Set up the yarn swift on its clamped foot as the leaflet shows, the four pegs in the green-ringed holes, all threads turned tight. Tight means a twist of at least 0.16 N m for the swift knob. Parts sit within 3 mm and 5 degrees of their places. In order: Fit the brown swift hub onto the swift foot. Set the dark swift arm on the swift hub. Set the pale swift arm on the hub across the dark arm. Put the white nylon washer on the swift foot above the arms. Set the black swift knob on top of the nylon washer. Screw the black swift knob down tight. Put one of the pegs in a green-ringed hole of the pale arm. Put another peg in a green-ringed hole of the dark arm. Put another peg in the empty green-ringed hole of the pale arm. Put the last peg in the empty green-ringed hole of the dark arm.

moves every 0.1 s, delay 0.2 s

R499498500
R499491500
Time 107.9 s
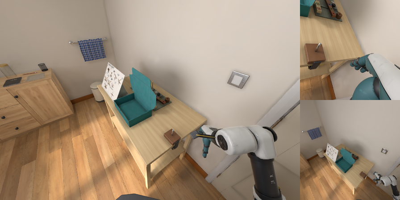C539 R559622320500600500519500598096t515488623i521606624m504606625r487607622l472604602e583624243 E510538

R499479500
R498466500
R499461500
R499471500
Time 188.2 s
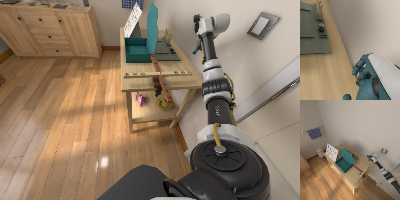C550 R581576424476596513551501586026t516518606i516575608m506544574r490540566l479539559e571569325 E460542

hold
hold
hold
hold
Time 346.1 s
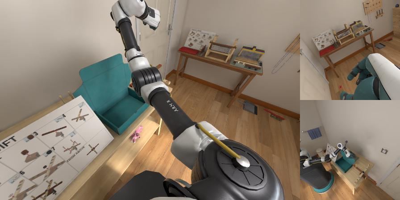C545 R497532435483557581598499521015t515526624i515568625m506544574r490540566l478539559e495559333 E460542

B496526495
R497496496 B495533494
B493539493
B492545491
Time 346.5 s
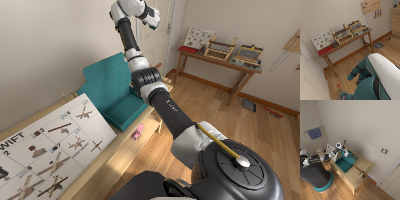C545 R497531434483557581598499521015t515526624i515568625m506544574r490540566l478539559e494559333 E460542

B492551490
B491555489
B490560488
B490563487
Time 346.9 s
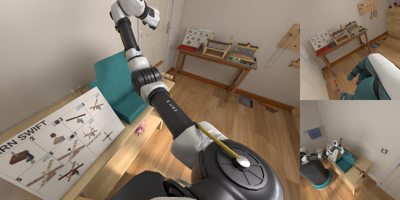C545 R497531435483557581598499521015t515526624i515568625m506544574r490540566l478539559e495559333 E460542

B490565487
B489568487
B489567487
B489567487
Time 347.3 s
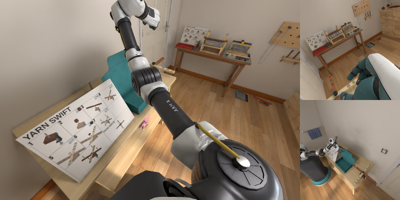C545 R497531435483557581598499521015t515526624i515568625m506544574r490540566l478539559e495559334 E460542

B490565487
B490564487
B490561488
B490559489
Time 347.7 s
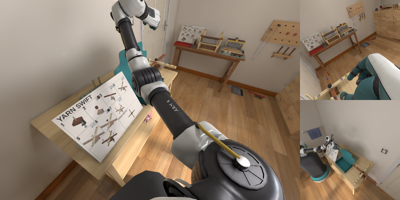C545 R498531435483557581598499521015t515526624i515568625m506544574r490540566l478539559e496559334 E460542

B491553490
B492548490
B493542491
B494537493
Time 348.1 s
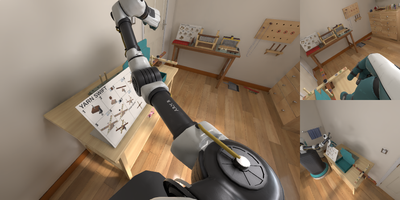C545 R498531435483557581598499521015t515526624i515568625m506544574r490540566l478539559e496559335 E460542

B495529494
B497522495
B498516497
B499508499
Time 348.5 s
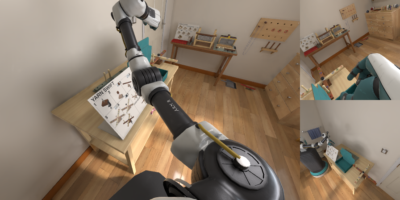C545 R498531436483557581598499521015t515526624i515568625m506544574r490540566l478539559e496559335 E460542

B501503499
B505503498
B510507497
B515511496
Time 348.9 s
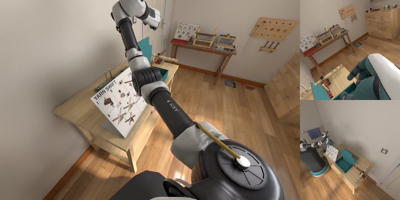C545 R498531435483557581598500521015t515526624i515568625m506544574r490540566l478539559e495559334 E460542

B520515494
B525519493
B529522491
B533524490
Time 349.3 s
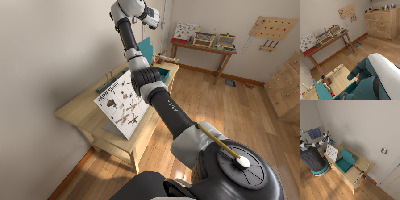C545 R497531435483557581598499521015t515526624i515568625m506544574r490540566l478539559e494559334 E460542

B537527489
B540529488
B543531487
B545533487
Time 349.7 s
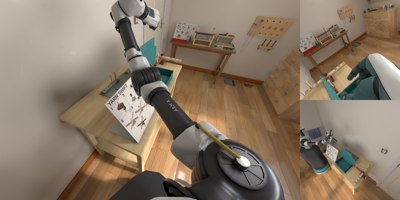C545 R497531435483557581598499521015t515526624i515568625m506544574r490540566l478539559e494559334 E460542

B546534487
B548535486
B549536485
B549536485
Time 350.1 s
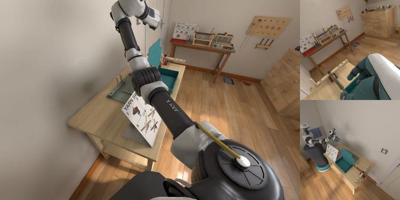C545 R497531435483557581598499521015t515526624i515568625m506544574r490540566l478539559e495559334 E460542

B548535486
B546534486
B544532487
B542531488
